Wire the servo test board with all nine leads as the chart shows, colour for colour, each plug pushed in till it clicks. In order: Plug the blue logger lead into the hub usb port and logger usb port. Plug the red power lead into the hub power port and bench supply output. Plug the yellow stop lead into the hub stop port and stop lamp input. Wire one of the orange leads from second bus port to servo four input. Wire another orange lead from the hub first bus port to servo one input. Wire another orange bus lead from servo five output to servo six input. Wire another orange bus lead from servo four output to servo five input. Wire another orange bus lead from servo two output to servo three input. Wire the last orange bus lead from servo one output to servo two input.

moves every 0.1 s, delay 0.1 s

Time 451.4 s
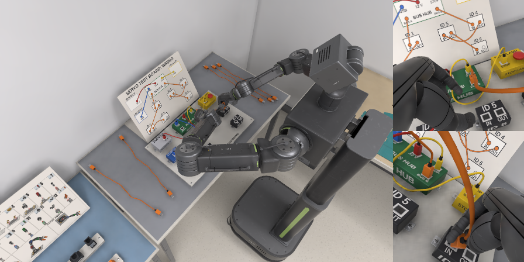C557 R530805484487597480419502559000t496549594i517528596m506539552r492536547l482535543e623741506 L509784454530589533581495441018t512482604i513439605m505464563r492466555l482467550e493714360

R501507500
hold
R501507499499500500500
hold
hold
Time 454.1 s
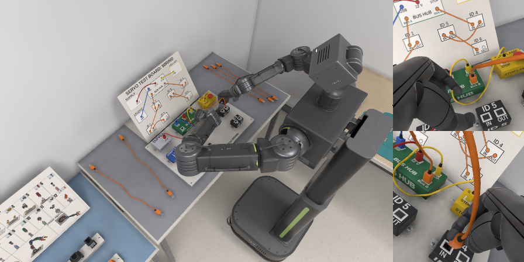C557 R530800484489597478416503555000t495544598i516533600m506539553r492536547l482535543e624738507 L509784454530589533581494441018t512482604i513439605m505464563r492466555l482467550e493714360

R500497498500478496500
R500497498500477496500
R500497498500477496500
R501497498501477496500e487481503
R500497498501477496500
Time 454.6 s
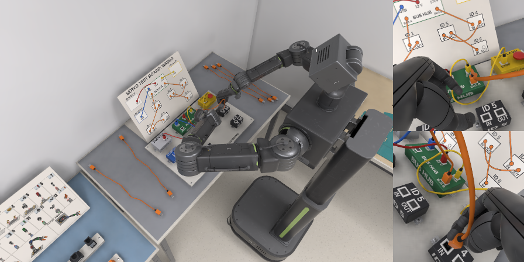C557 R530800484501597478404508528000t495544598i516533600m506539553r492536547l482535543e621732509 L509784454530589533581494441018t512482604i513439605m505464563r492466555l482467550e493714360

R500497499501477496500
R500498499500477496500
R501498498500477496500
R501499498500477496500
R501499498501476496500
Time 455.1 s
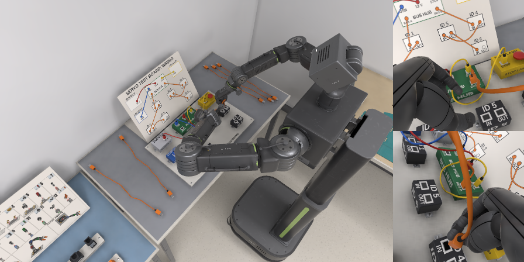C557 R531799483514597481401513496000t495544598i516533600m506539553r492536547l482535543e616727510 L509785454530589533581494441018t512482604i513439605m505464563r492466555l482467550e493714360

R501499498501476496500
R501499498500476496500
R502500497500477496500
R502500498500477496500
R502501498501476496500
